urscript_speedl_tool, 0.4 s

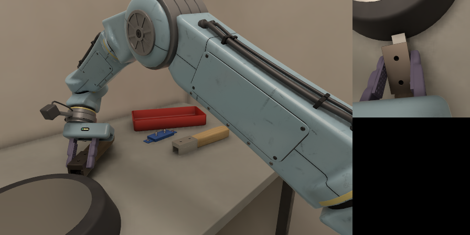R -230 252 465, -4 79 -61, -100 0 7, 33. Camera 293, 0 31 95, 100 1 0

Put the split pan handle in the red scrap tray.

speedl(in_tool([0.012, 0.000, -0.016, 0.00, 0.00, 0.00]), a=5)
rq_move(255)
